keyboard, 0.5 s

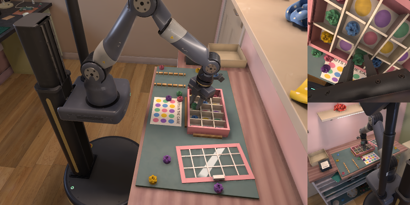R 193 668 754, -14 99 6, 62 13 -78, 28. Base. Camera 734, 0 66 75, 100 0 0

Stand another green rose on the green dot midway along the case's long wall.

> d3 f8 s4 x3
